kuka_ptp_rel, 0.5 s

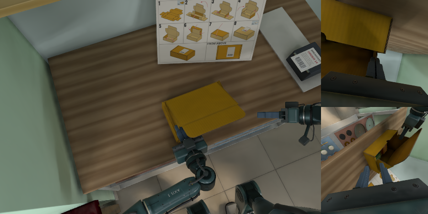R joints 94 74 -110 130 76 -24 71, 425 -150 951, 46 66 -60, -2 68 73, 30. L joints 58 46 -89 129 -10 -84 92, 490 147 924, 93 3 -36, -3 100 -1, 1. Torso joints 370. Base. Camera 305 291 1793, 31 -12 -94, -35 -94 0

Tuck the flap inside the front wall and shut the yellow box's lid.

R: PTP_REL {A1 -18.76, A2 -0.85, A3 19.69, A4 -12.31, A5 53.53, A6 -7.86, A7 -42.53}
R: GRIP(30.8)
L: PTP_REL {A1 0.17, A2 0.04, A3 0.13, A4 0.16, A5 0.26, A6 -0.10, A7 -0.14}
L: GRIP(0.4)
SET_torso({t1 -1.7})
